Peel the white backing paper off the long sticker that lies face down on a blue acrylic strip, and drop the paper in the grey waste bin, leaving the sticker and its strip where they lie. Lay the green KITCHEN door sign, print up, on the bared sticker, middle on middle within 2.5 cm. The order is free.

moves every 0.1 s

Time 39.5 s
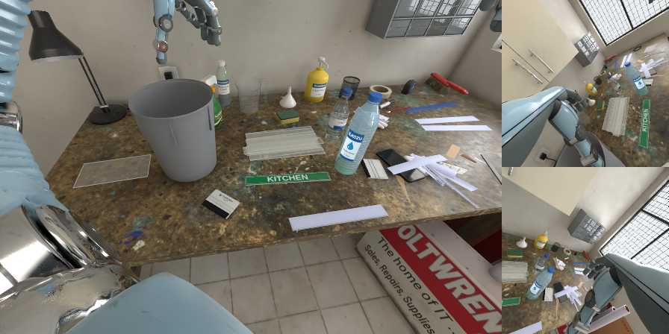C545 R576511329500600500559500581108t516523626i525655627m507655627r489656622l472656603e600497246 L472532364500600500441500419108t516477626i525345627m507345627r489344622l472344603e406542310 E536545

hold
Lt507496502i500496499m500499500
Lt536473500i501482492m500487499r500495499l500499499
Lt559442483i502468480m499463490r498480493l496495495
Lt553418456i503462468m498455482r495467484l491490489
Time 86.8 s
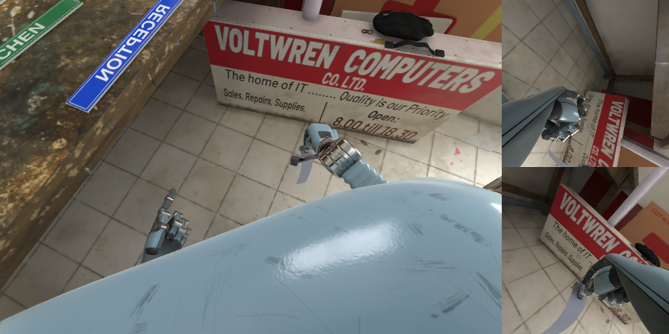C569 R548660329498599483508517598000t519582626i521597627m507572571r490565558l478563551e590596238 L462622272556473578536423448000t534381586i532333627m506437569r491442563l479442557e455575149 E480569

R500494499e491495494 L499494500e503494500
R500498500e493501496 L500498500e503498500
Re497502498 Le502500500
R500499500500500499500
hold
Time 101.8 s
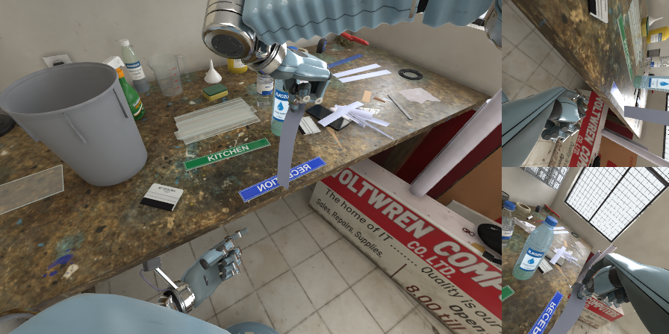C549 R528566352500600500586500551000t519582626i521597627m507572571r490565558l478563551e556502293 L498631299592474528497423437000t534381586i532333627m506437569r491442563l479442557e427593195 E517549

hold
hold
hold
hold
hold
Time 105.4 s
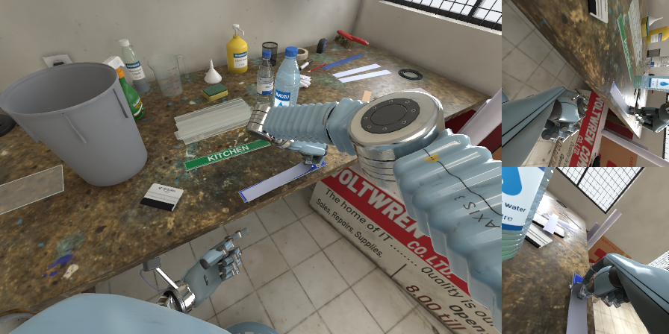C549 R547624364499600500598501522000t519582626i521597627m507572571r490565558l478563551e546545298 L498631299592474528497423437000t534381586i532333627m506437569r491442563l479442557e427593195 E517549

R501503500500501500500t498507498i498490497m500498500r500500502l501500502
Rt498497500i496506500m500497506r500500505l501499504
Rt497483501i496517501m501498505r501497510l502498510
Rt498483501i497519501m501497508r500499510l501499505
Rt497481501m501499506
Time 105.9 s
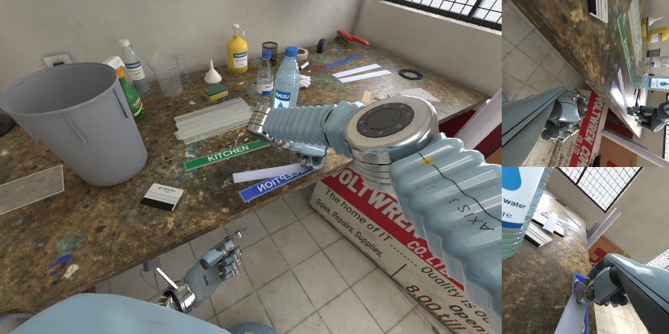C549 R547625364499600499598501521004t517569627i517611628m507569577r491562567l479561559e546546298 L498631299592474528497423437000t534381586i532333627m506437569r491442563l479442557e427593195 E517549

Rt499495501i499504500m500500504r500500503l501500502
Rt500498501m500501502r500500502l501500502
Rt501503499l501500502
Rl501500502
Rt500503498
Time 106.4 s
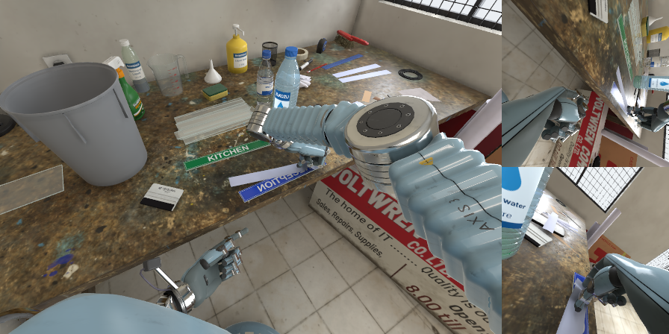C549 R547625364499600500598501521015t517561628i516615628m507571582r491563571l479561561e546546298 L498631299592474528497423437000t534381586i532333627m506437569r491442563l479442557e427593195 E517549

hold
Rt499498500i501498500
Rt499502500i501493499m500498498r500500498l501500499
Rt499505500i501490499m500499496r500499496l501500496
Rt499505499i500494499m500499496
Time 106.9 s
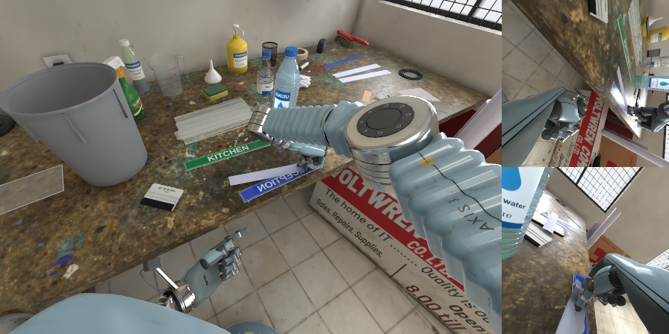C549 R547625364499600500598501521011t517562627i517609627m507570581r491562570l479561560e546546298 L498631299592474528497423437000t534381586i532333627m506437569r491442563l479442557e427593195 E517549

Ri500497500m500499496r500500496l501500496
Rt499502499m500499496r500500496l501500497
Rm500499496r500500496l501500497
Rt499502500m501499496r499501498
Rl500500501
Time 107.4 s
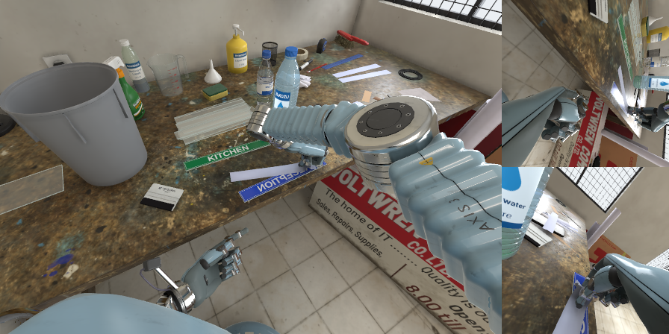C549 R547625364499600500598501521004t518567627i517606627m507570578r491562564l479561555e546546298 L498631299592474528497423437000t534381586i532333627m506437569r491442563l479442557e427593195 E517549

Rm501498497r499502501l500500503
Rt498501500i499499501m500499498r500501502l501500503
Rm500499499r500501503l501500503
Ri500499500
Ri500498500m501499500r500500502l501500502
hold
Rm500500501r500500501
Rl501500501
Rr499500501
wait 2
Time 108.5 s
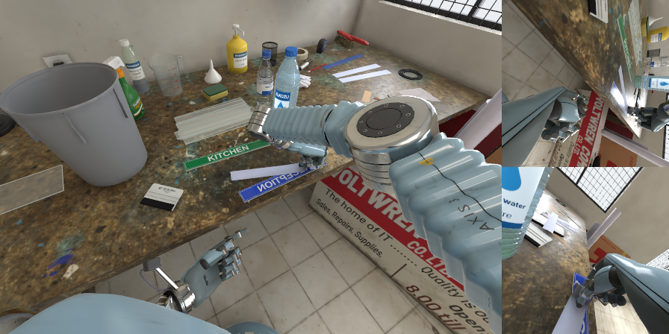C549 R547625364499600500598501521003t517568627i516605628m507569580r490563570l479561562e546546298 L498631299592474528497423437000t534381586i532333627m506437569r491442563l479442557e427593195 E517549

hold
hold
hold
Rl501500501
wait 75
Rt499500500i500500499
Rt499494500i500508500m500500501r500500501
Rt499487501i500517500m500500502l501500501
Rt499485501i500519500
hold
hold
